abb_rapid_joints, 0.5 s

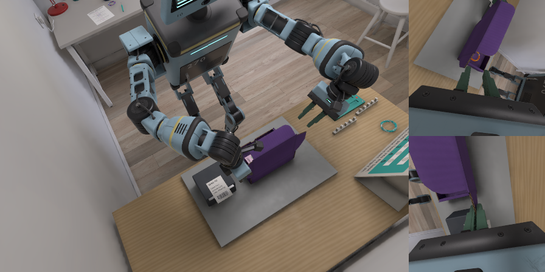R joints 125 24 -86 56 -79 90 -57, 662 -178 157, 1 22 -98, 100 -1 0, 2. L joints 119 6 -46 31 -93 109 -39, 649 85 224, -21 -53 -82, -89 -24 39, 28. Torso joints 362. Base. Camera 1007 -360 975, -55 15 -82, 49 86 -17
T_ROB_R: MoveAbsJ [124.9,23.9,-85.9,55.8,-79.4,90.4,-56.6], vmax, fine, tool0;
T_ROB_R: g_MoveTo 2.2;
T_ROB_L: MoveAbsJ [119.3,5.6,-46.2,31.0,-92.9,108.8,-39.0], vmax, fine, tool0;
T_ROB_L: g_MoveTo 28.3;
Set_torso [362.3];
Set_base [0.0,0.0,0.0];

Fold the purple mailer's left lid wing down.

T_ROB_R: MoveAbsJ [124.9,23.9,-85.9,55.8,-79.4,90.4,-56.7], vmax, fine, tool0;
T_ROB_R: g_MoveTo 0.0;
T_ROB_L: MoveAbsJ [120.1,6.6,-55.4,43.4,-102.2,105.9,-52.2], vmax, fine, tool0;
Set_base [0.1,0.0,0.0];
